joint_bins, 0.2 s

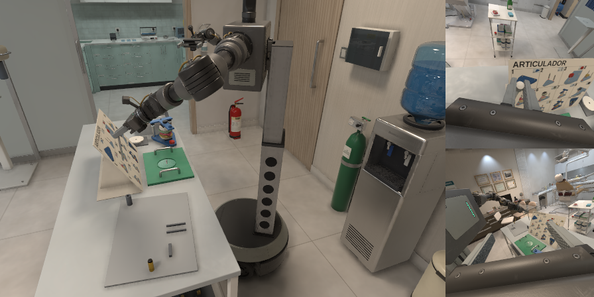R joints 34 59 -10 116 -54 47 -111, 433 -243 514, -2 100 -7, 100 2 -2, 110. L joints 67 91 -100 128 -4 -48 -81, 477 516 295, 80 19 -57, 22 -97 0, 15. Torso joints 891. Base. Camera -125 1345 749, 19 -85 -48, -98 -22 0

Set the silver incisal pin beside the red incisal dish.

128 128 128 128 128 128 128 255 137 119 143 137 95 130 139 0 128 128 128 128
